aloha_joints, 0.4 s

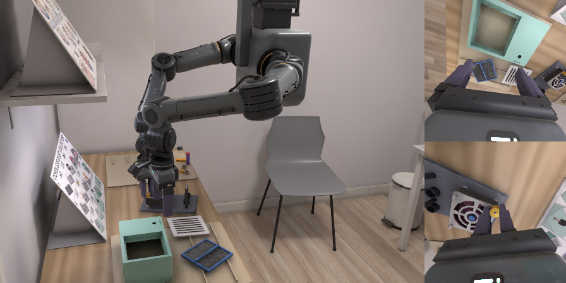R joints 83 -5 -125 69 -56 4 -121, 472 25 892, 1 0 -100, 94 33 1, 22. L joints 93 61 -107 103 -76 -2 -39, 455 370 1039, 0 0 -100, 17 -98 0, 94. Torso joints 632. Base. Camera 582 1425 1653, -24 -90 -36, -97 24 2
[1.620, 1.071, -1.861, 1.791, -1.321, -0.033, -0.684, 1.00, 1.448, -0.090, -2.180, 1.204, -0.970, 0.078, -2.117, 0.23, 0.632, 0.000, 0.000, 0.000]

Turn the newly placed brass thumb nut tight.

[1.620, 1.071, -1.862, 1.791, -1.321, -0.033, -0.685, 1.00, 1.333, -0.038, -1.971, 1.146, -1.126, -0.067, -1.363, 0.17, 0.632, 0.000, 0.000, 0.000]
